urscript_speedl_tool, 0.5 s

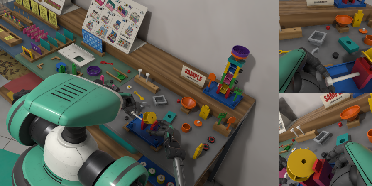R 173 1018 880, -70 40 59, 65 2 76, 46, tips 15 5 124, 15 88 126, 6 44 74, -10 40 66, -21 39 59. L 66 1022 970, 49 77 -40, -64 0 -77, 9, tips 16 -29 124, 16 -61 126, 6 -45 62, -10 -43 56, -22 -42 51. Base. Camera 1079, 7 67 73, 99 -10 0

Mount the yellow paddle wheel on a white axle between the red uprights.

speedl(in_tool([0.072, -0.002, -0.055, 0.00, -0.73, -0.01]), a=5) # right
rq_move(134) # right
set_thumb([0.000, 0.000, 0.000]) # right
set_index([0.000, 0.000, 0.000]) # right
set_middle([0.000, 0.000, 0.000]) # right
set_ring([0.000, 0.000, 0.000]) # right
set_little([0.000, 0.000, 0.000]) # right
speedl(in_tool([0.000, 0.000, 0.000, 0.00, 0.00, 0.00]), a=5) # left
rq_move(255) # left
set_thumb([0.000, 0.000, 0.000]) # left
set_index([0.000, 0.000, 0.000]) # left
set_middle([0.000, 0.000, 0.000]) # left
set_ring([0.000, 0.000, 0.000]) # left
set_little([0.000, 0.000, 0.000]) # left
set_base([0.000, 0.000, 0.000])
